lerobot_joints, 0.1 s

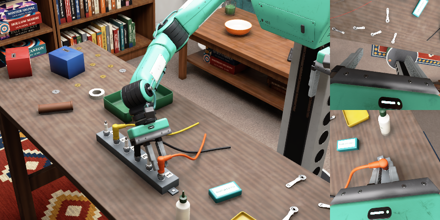R joints 60 3 -59 48 -101 61 130, 754 86 75, 12 63 -77, 98 -20 0, 18. L joints -22 121 19 118 113 -73 35, 468 403 321, 0 0 -100, 0 -100 0, 110. Torso joints 679. Camera 1404 885 924, -54 -64 -54, -77 64 0
{"right_j1.pos": 60.2, "right_j2.pos": 3.3, "right_j3.pos": -59.0, "right_j4.pos": 48.4, "right_j5.pos": -101.0, "right_j6.pos": 60.7, "right_j7.pos": 130.2, "right_grip.pos": 17, "left_j1.pos": -21.6, "left_j2.pos": 120.6, "left_j3.pos": 19.4, "left_j4.pos": 117.6, "left_j5.pos": 113.5, "left_j6.pos": -73.0, "left_j7.pos": 35.0, "left_grip.pos": 100, "t1.pos": 678.6}

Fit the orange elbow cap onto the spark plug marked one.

{"right_j1.pos": 59.6, "right_j2.pos": 1.9, "right_j3.pos": -59.5, "right_j4.pos": 44.7, "right_j5.pos": -101.2, "right_j6.pos": 59.7, "right_j7.pos": 128.0, "right_grip.pos": 0, "left_j1.pos": -22.2, "left_j2.pos": 120.9, "left_j3.pos": 19.7, "left_j4.pos": 117.0, "left_j5.pos": 113.7, "left_j6.pos": -72.9, "left_j7.pos": 34.7, "left_grip.pos": 100, "t1.pos": 677.4}
